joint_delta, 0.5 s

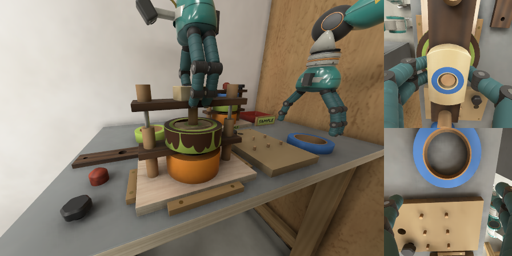R joints 90 113 -84 111 -78 72 22, 380 -490 905, 1 -1 -100, -100 8 -1, 124, tips 0 -71 146, 12 70 147, -12 70 147. L joints 134 19 -89 80 -64 80 81, 408 -142 988, 0 1 -100, 100 -7 0, 42, tips 0 29 145, 12 -30 146, -12 -30 147. Torso joints 430. Base. Head -25 18. Camera 188 -39 1008, 86 -39 -32, -42 -91 0

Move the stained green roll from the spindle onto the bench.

R549422595604508596709499t500500500i500500500m500500500 L545524537468541568476485t500470488i500524492m500526492
